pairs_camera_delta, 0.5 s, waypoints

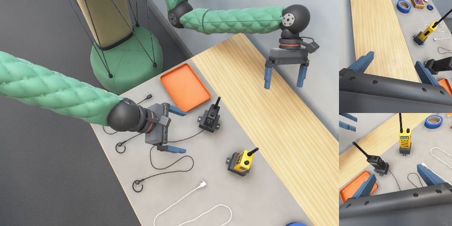R 37 58 752, 76 26 59, -3 93 -36, 110. L 393 -98 834, 2 93 37, -99 7 -12, 110. Camera 901, -1 -36 -93

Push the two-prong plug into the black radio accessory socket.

done
